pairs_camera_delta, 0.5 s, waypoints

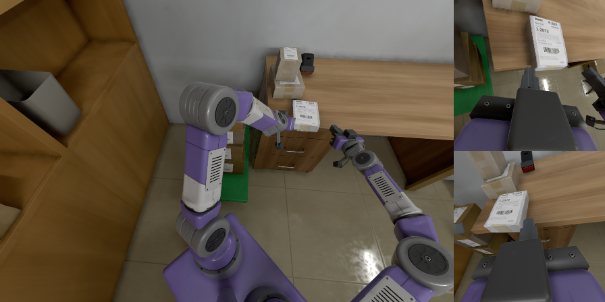R 452 -94 799, -5 -61 79, 100 2 7, 0. L 258 -126 817, 48 -15 86, 87 21 -45, 0. Camera 1443, 0 -54 -84

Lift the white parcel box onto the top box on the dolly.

R: position x=-15 y=-12 z=+55 rotation rx=+0.1 ry=+0.1 rz=+0.0 | L: position x=+28 y=-6 z=+52 rotation rx=+0.1 ry=+0.1 rz=-0.1 grip=+1
